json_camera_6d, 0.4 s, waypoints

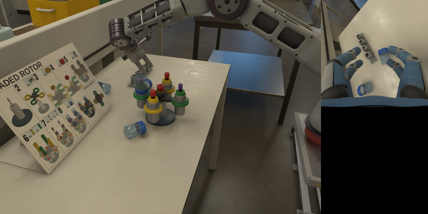R -82 -197 1172, 23 23 95, 58 74 -32, 61, tips 18 -39 146, 18 39 146, -18 39 146, -18 -39 146. Base. Camera 601, 0 -85 -52
{"arm": {"position": [-0.082, -0.197, 1.172], "rotation": [0.778, -0.627, -0.037, 0.584, 0.744, -0.324], "gripper": 0.061, "thumb": [0.018, -0.039, 0.146], "index": [0.018, 0.039, 0.146], "middle": [-0.018, 0.039, 0.146], "ring": [-0.018, -0.039, 0.146]}, "base": [0.000, 0.000, 0.000]}

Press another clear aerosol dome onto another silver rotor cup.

{"arm": {"position": [-0.083, -0.164, 1.205], "rotation": [0.528, -0.822, 0.213, 0.791, 0.384, -0.477], "gripper": 0.062, "thumb": [0.018, -0.039, 0.146], "index": [0.018, 0.039, 0.146], "middle": [-0.018, 0.040, 0.146], "ring": [-0.018, -0.039, 0.146]}, "base": [0.000, 0.000, 0.000]}
